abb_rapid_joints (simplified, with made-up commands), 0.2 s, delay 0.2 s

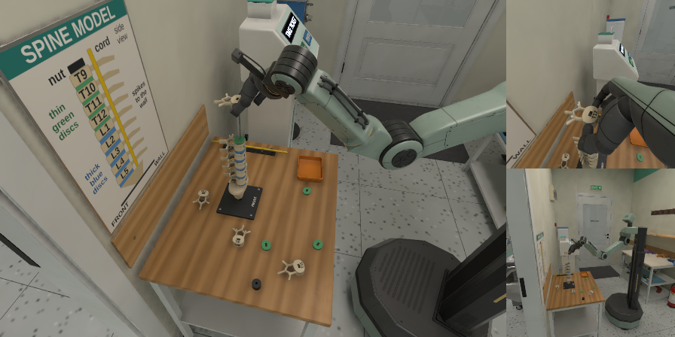R joints -43 62 72 -50 -106 96, 744 389 417, 55 22 -80, 39 -92 1, 23, tips 22 28 129, 22 85 130, 8 54 76, -14 51 67. Torso joints 538. Base. Camera 319 886 825, 43 -57 -71, -80 -59 -1
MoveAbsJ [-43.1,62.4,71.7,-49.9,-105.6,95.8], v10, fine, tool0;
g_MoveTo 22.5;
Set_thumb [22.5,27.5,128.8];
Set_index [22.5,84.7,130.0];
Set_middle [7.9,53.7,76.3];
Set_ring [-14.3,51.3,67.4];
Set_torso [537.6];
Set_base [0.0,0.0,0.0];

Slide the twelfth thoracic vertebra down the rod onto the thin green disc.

MoveAbsJ [-43.1,57.9,72.3,-49.1,-103.1,98.8], v200, fine, tool0;
g_MoveTo 7.6;
Set_thumb [23.3,35.2,126.6];
Set_index [23.4,78.5,128.5];
Set_middle [7.9,53.2,76.8];
Set_ring [-14.3,51.4,67.3];
Set_base [-0.1,0.0,0.0];
